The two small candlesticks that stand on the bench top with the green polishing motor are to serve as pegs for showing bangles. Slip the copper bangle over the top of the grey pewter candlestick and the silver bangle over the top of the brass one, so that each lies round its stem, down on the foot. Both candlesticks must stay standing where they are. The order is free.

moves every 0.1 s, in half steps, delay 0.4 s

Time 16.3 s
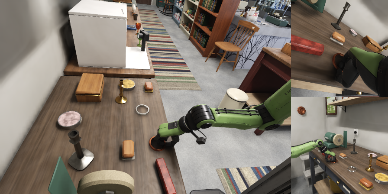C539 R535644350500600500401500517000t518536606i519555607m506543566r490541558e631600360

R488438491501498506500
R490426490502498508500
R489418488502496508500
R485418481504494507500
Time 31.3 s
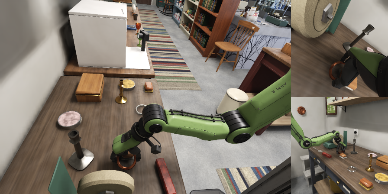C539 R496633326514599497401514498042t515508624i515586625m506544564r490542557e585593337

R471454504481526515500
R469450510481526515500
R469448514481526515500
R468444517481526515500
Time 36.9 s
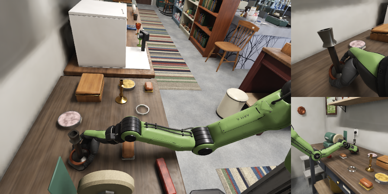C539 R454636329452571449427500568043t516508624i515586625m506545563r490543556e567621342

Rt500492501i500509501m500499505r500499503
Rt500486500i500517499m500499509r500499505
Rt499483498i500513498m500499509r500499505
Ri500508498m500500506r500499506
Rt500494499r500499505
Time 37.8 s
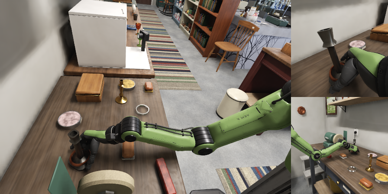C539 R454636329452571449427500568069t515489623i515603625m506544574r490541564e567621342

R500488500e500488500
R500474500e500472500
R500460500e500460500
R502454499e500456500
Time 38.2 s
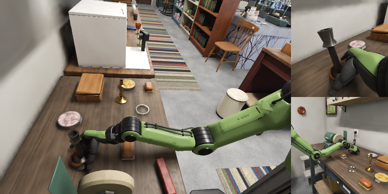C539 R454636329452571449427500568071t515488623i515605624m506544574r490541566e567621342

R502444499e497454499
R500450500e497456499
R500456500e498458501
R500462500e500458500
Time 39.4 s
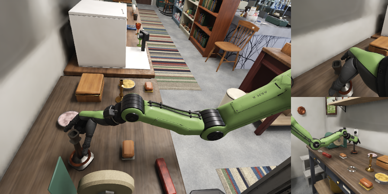C539 R454609329452571449427500568071t515488623i515605624m506544574r490541566e567595342

R502464499e502458499
R502472499e503462501
R500486500e502476499
hold
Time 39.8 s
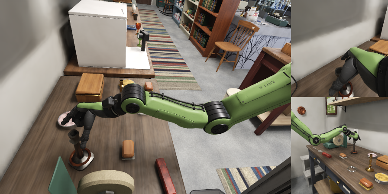C539 R454600329452571449427500568071t515488623i515605624m506544574r490541566e567586342

hold
hold
hold
hold
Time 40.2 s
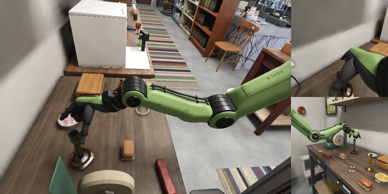C539 R454596329452571449427500568071t515488623i515605624m506544574r490541566e567580342

R509486513504500498500t499510501i500492501
R520474528509502495500t499513501i500488501
R532466546511502492500t500513501i500487500
R543464559515504490500i500487490
R553462569520504487500i501486482
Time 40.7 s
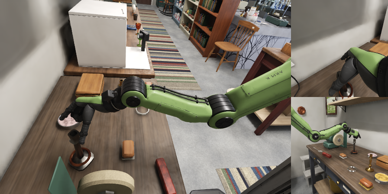C539 R454596329452571449427500568071t515488623i515605624m506544574r490541566e567580342

R559460575521506484500t500501497i501490485
R562458578521506484500t500506493i501490493
R565458579524506485500t501511485i502490499
R567458578524506485500t501510484i501493500
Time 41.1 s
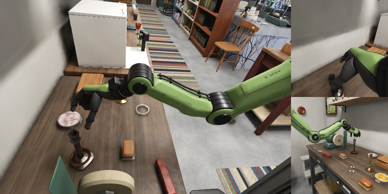C539 R462589340455579457428497570045t515504625i515584619m506544574r490541566e570582350

R568458577524508485500t501509489i501495500
R567460578523508483500t500509496i500496500
R565462579525508482500t501511499
R569470578525508484500t500503499i501495498m500500499
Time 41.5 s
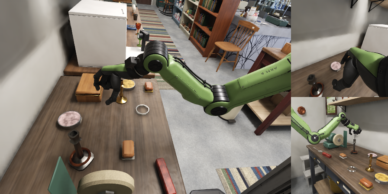C539 R475580358463589473431493572028t516513614i517570608m506544574r490541566e572581362

R576482573524510485500t500498500i500500499m500500501
R577508563522510486500t500501500i500501500m500500501
R574536553519508485500t500503500
R551570541513504486500t501505500
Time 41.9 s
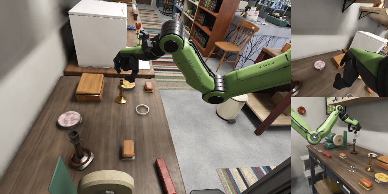C539 R490572375472596491435487575015t517525607i517565608m506544574r490541566e575578375

R526594527506500486500t501506498i501494498m500500498r500500499
R510608519500500487500t501502500i500500501m500500499r500500501
R506612515496500488500i499502501r500500501
R509612513495498491500t500498501i499503501m500500501
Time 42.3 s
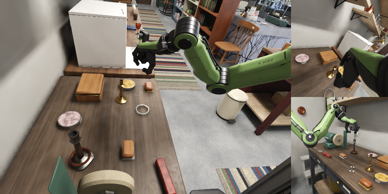C539 R506576388481598508438482576013t517526607i518565607m506544575r490541566e588579386

R513610511495498491500
R518608508493500490500
R521606505493500490500
R520592503494500494500
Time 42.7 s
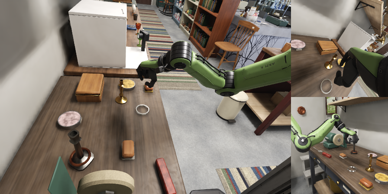C539 R509600392491599507436489576010t518529606i517565608m506544574r490540566e597584386

R520576503495500496500
R517554502496500497500
R512536501498500496500
R504518500499500498500
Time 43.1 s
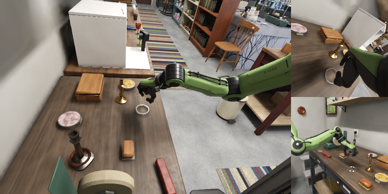C539 R512620394497600503435496576011t518528607i517566608m506544574r490541566e603587384

hold
hold
hold
hold
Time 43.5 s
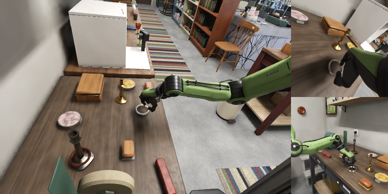C539 R516633394500600500435500576011t518528607i517566608m506544574r490541566e607589382

R500514500500496500500
R501528502500494500500
R503534501500492500500
R501530502500492500500
R500526500500494500500
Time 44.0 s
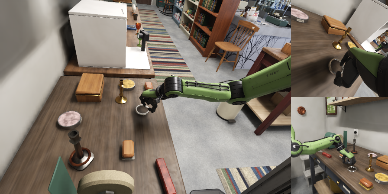C539 R516635394500600500434500575011t518528607i517566608m506544574r490541566e607590382

R500520500500496500500
R503514501500496500500
R501510502
R500506500
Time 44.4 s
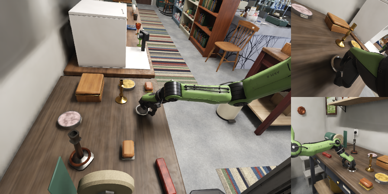C539 R516641394500600500430500572011t518528607i517566608m506544574r490541566e608591381

hold
hold
Rt500505500i501495501
hold
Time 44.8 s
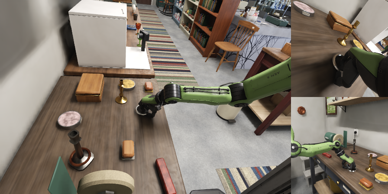C539 R516644395500600500429500571011t518528607i517565608m506544574r490541566e608591380

Ri501495500
Rt500502500i500495500
Ri500495500
Rt500502500i500495500
Rt500503500i501495500
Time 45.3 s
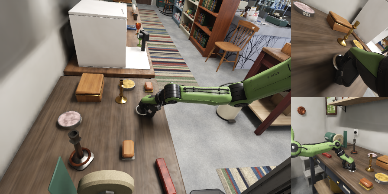C539 R516643395500600500429500571005t518532607i518561608m506544574r490541566e608591380

Rt500500499i500499500
Rt500501498i500498498m500500499r500500499
Rt500503498i500497498m500500497r500500497
hold
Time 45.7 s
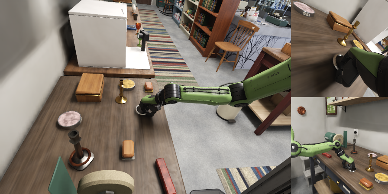C539 R516643395500600500429500571000t518534607i519556608m506544574r490541566e608591380

Rt500504499i500497499m500500497r500500497
Ri501496499m500500497r500500497
Rm500500497r500500497
Rm500500497r500500497
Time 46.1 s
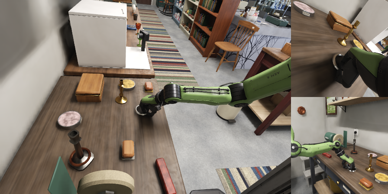C539 R516644395500600500429500571000t518535606i519555607m507544572r490541564e608591380

R500498500
R498492501m500500497r500501498
R495480503503500501500
R491464505504500503500
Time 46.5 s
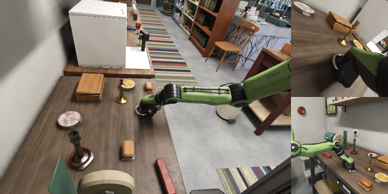C539 R516643395500600500429500571000t517535606i519555608m507544568r490541560e608591380

R488446507505502504500t501504499i500496498m500501499r500501499
R486432508506502503500
R486422508506504503500
R486416512507504505500
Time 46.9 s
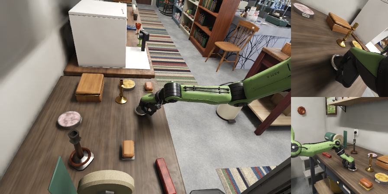C539 R515639395499600501429499571000t517536606i519554608m507544565r490542558e608590381

R483424523508506502500
R476444540507512501500
R475474559504514495500
R481502574504514491500
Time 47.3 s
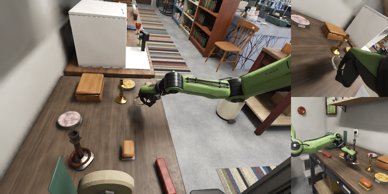C539 R512623397496600506431493572000t518537606i519554608m507545564r490542557e605587385

R485520583504512486500
R486526587503510480500
R490522587503508476500
R499518582501504472500
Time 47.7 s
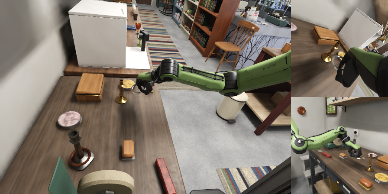C539 R507617409500599511438492578000t518537606i519554608m507545564r490542557e597582388

R508512575499500469500
R519508565496498468500
R525508550495498473500
R526512536495496478500
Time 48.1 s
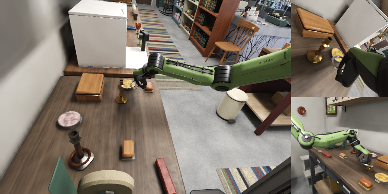C539 R506622427518598511442501582000t518537606i519554608m507545564r490542557e585576388

R521514523495496482500
R514512513495496487500
R508508507
Rt501502499i501495496
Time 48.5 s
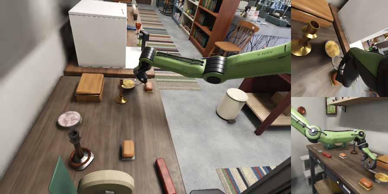C539 R510624437536593508443515581000t518537606i519554608m507545564r490542557e577569389

hold
R502498499500500500500
hold
R500504500
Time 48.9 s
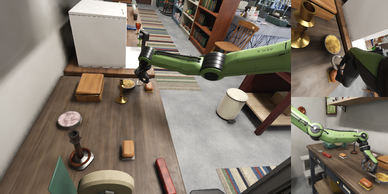C539 R513626440543590506442522579000t518537606i519554608m507545564r490542557e574566389

R503514501501502502500
R503522501500502504500
R505524502500502504500
R504522500
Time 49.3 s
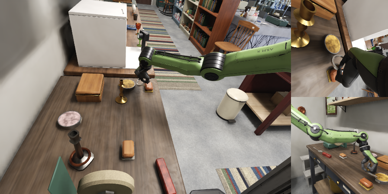C539 R513627440543590506442522579000t518536606i519554608m507545564r490542557e574566389

R502520499
R500518500498498501500
R500514500
R500510500t500501500i500498499
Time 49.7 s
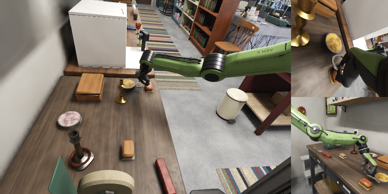C539 R514631440541591506443521579000t518536606i519554608m507545564r490542557e575567388

Rt500501500i500499500
Rt500498500i500502500
Rt500496501i500503500
Rt500495501i499504500
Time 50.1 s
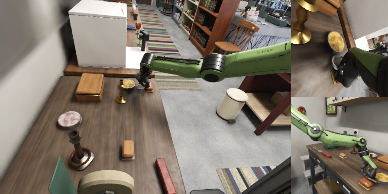C539 R514635441541591505442521579000t518536606i519554608m507545564r490542557e574567388

Rt500494500i499509500m500499502r500499502
Rt500497500m500499505r500499505
Rm500499507r500499505
Rm500500506r500499505
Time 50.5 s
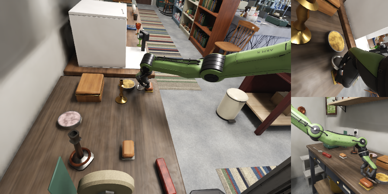C539 R514635441541591505442521579003t518533607i519557608m507545564r490542557e574567388

Rm500500504r500499504
hold
Rm500500501
hold
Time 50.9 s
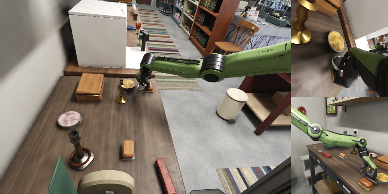C539 R514635441541591505442521579009t518530607i518564608m507543572r490541563e574567388

Rm500500501
hold
R499494498
R499484498
R500480500503506501500
R499480503503510505500
R497484504503516510500
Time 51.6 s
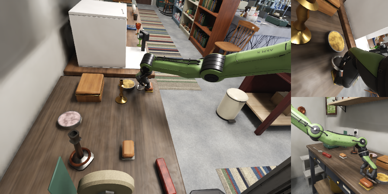C539 R514634440541591506442521579009t518530607i518564608m507543574r490540566e574567388

R495490507503522514500
R493494508503524519500
R493496508504524520500
R493496508504524520500
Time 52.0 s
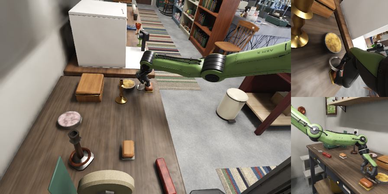C539 R514630441537593504447518583009t518530607i518564608m507543574r490540566e575567389

R493496508502526521500
R493496508502526521500
R495498507502524521500
R497498506501524520500
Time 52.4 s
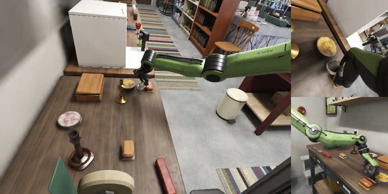C539 R512630443524597501461509592009t518530607i518564608m507543574r490540566e577568390

R497498506501522518500
R497498506501518515500
R498502505500514513500
R499502503500510509500
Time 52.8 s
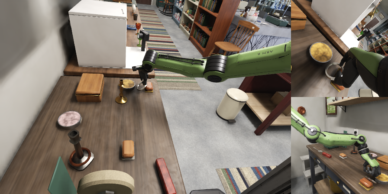C539 R510629444509600499478503597009t518530607i518564608m507543574r490540566e579569391

hold
hold
hold
Rt500497504i499504506
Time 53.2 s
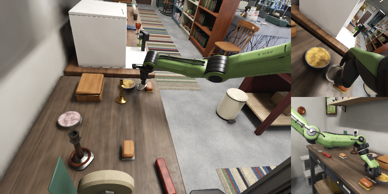C539 R509629445499600499489501599009t518530607i518564608m507543574r490540566e580569391

Rt500486514i497516515
Rt501472517i497531515
Rt499469512i499534507
Rt499475502i501521500
Rt497487498i501508498
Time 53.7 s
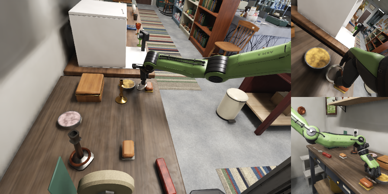C539 R509629445499600499489501599018t518525613i516571617m507543574r490540566e580569391

Rt498493498
hold
Ri500501500
hold
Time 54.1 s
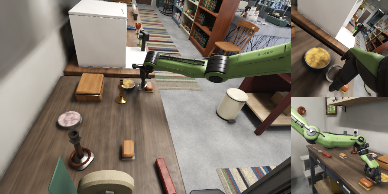C539 R509629445499600499489501599067t517491624i515604624m507543574r490540566e580569391

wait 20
R497516499499500503500t500504502i500495502
R497534499497500504500
R497534499496498502500
R497522499
R500514500498498501500
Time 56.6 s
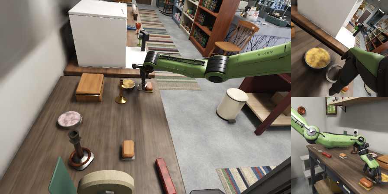C539 R509631445498600499489501599071t515489623i515605624m507543574r490540566e580569391

R502510499
R500504500
hold
hold
